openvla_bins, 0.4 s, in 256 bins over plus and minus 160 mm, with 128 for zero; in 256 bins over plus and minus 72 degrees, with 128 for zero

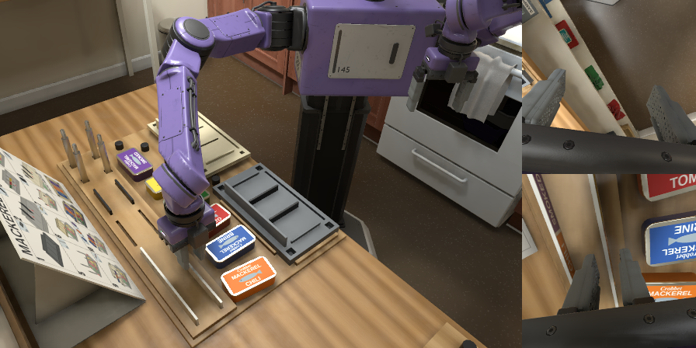R -138 163 843, -3 74 67, 75 -42 51, 26. L 382 -154 942, -4 74 67, 100 0 6, 94. Base. Camera 757, 4 -74 -67

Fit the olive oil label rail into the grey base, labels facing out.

128 128 129 128 128 128 70 128 128 128 128 128 128 255 128 128 128
